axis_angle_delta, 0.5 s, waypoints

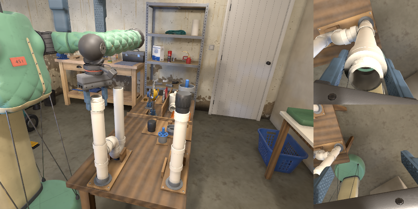R 758 -464 658, 0 0 -100, 0 -100 0, 110. L 620 -196 384, 0 0 -100, -54 -84 0, 57. Base. Camera 946 -785 655, -15 91 -38, 98 18 5

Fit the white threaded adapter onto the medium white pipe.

right position: 0.0 0.1 0.0; rotation: -0.74 -0.67 0.12 0.1
left position: 0.0 0.0 -2.9; rotation: -0.18 0.98 0.01 0.2; gripper: 4.7
base: 0.0 0.0 0.0
